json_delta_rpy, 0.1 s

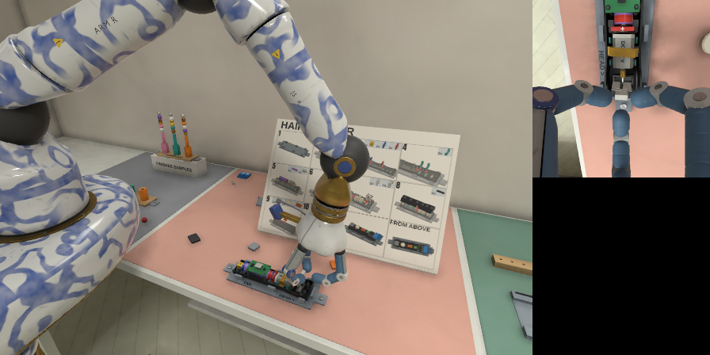R 262 -400 45, -7 17 -98, 86 -49 -15, 18, tips 0 -19 133, 16 10 133, -12 7 130. Base. Camera -147 -520 467, 81 40 -44, 44 -90 -2

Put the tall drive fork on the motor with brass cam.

{"arm": {"position": {"x": 0.5, "y": 0.0, "z": -0.6}, "rotation": {"roll": 0.2, "pitch": 0.5, "yaw": 1.2}, "grip": 0.03}}
